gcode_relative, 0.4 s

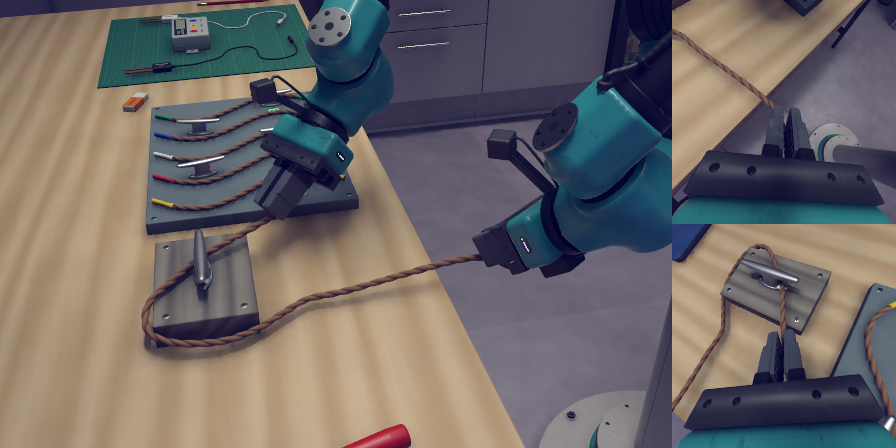R 787 -83 916, 75 26 -61, 33 -94 0, 6. L 600 103 905, 25 -73 -64, -95 -33 0, 6. Camera 1045 661 1383, -35 -77 -54, -90 43 -3

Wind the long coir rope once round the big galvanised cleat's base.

T1 G91 G1 X-1.3 Y37.4 Z1.7 A0.0 B0.8 C-5.1 S0.0
T2 G91 G1 X-26.6 Y-10.4 Z-2.3 A0.5 B0.5 C-0.4 S0.3
